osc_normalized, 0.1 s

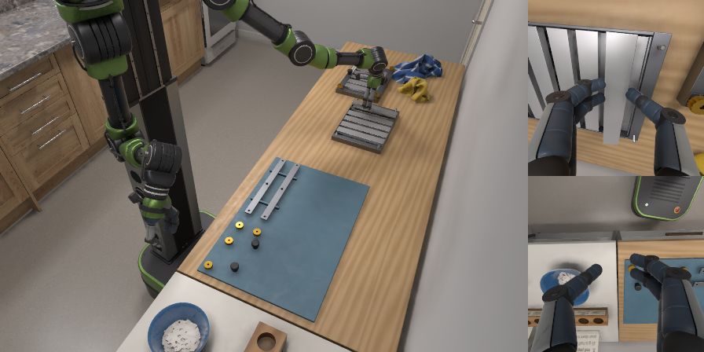R 343 -363 1035, 0 0 -100, -23 97 0, 39, tips 0 -28 145, 12 27 147, -12 27 147. L 472 734 914, 2 -16 -99, -13 98 -16, 27, tips 0 22 145, 12 -22 146, -12 -22 146. Base. Camera 956 -752 1904, -42 59 -69, 82 58 0

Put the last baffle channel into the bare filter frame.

[0.000, 0.000, 0.000, 0.000, 0.000, 0.000, 0.39, 0.000, 0.000, 0.000, 0.000, 0.000, 0.000, 0.000, 0.000, 0.000, 0.000, 0.000, 0.000, 0.000, 0.000, 0.000, 0.81, 0.000, 0.000, 0.000, 0.000, 0.000, 0.000, 0.000, 0.000, 0.000, 0.000, 0.000, 0.000]
